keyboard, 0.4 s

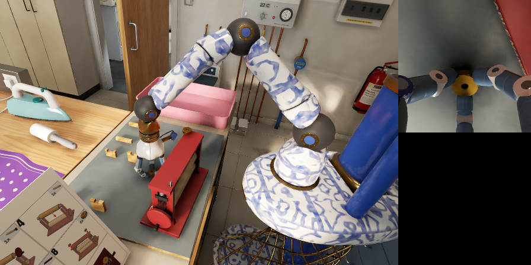R -116 590 551, 0 100 1, 18 0 -98, 21, tips 0 -18 146, 16 9 146, -17 10 146. Base. Camera 621, 5 60 80, 100 -8 0

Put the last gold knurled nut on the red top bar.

> d2 r41 s5 q5 x15 thumb 0 -3 2 index 4 2 3 middle -4 1 3
